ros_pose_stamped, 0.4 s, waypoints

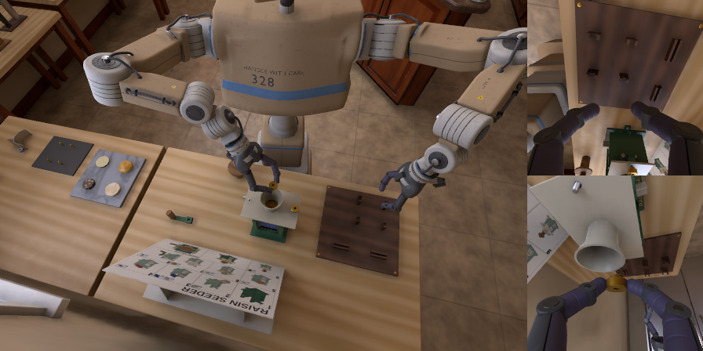R 395 -20 217, 31 56 -77, -87 49 0, 20, tips 0 -17 145, 0 19 146. L 395 309 176, 0 -23 -97, 100 1 -1, 36, tips 0 26 146, 0 -26 147. Base. Camera 739 13 913, -47 -7 -88, -8 100 -4
right_pose: {position: {x: 0.3954, y: -0.0197, z: 0.2169}, orientation: {x: -0.475, y: 0.812, z: 0.171, w: 0.294}}
right_gripper: {position: 0.0197}
right_thumb: {thumb_x: 0.0000, thumb_y: -0.0169, thumb_z: 0.1452}
right_index: {index_x: 0.0000, index_y: 0.0193, index_z: 0.1457}
left_pose: {position: {x: 0.3947, y: 0.3091, z: 0.1764}, orientation: {x: 0.698, y: 0.706, z: -0.084, w: 0.080}}
left_gripper: {position: 0.0355}
left_thumb: {thumb_x: 0.0000, thumb_y: 0.0264, thumb_z: 0.1457}
left_index: {index_x: 0.0000, index_y: -0.0257, index_z: 0.1466}
base: {forward: 0.0000, left: 0.0000, turn_left: 0.000}

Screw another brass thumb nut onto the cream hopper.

right_pose: {position: {x: 0.3957, y: -0.0204, z: 0.2174}, orientation: {x: -0.475, y: 0.812, z: 0.171, w: 0.294}}
right_gripper: {position: 0.0053}
right_thumb: {thumb_x: 0.0000, thumb_y: -0.0022, thumb_z: 0.1391}
right_index: {index_x: 0.0000, index_y: -0.0021, index_z: 0.1372}
left_pose: {position: {x: 0.3945, y: 0.3089, z: 0.1764}, orientation: {x: 0.698, y: 0.707, z: -0.084, w: 0.080}}
left_gripper: {position: 0.0360}
left_thumb: {thumb_x: 0.0000, thumb_y: 0.0266, thumb_z: 0.1458}
left_index: {index_x: 0.0000, index_y: -0.0261, index_z: 0.1466}
base: {forward: 0.0181, left: -0.0069, turn_left: -0.156}
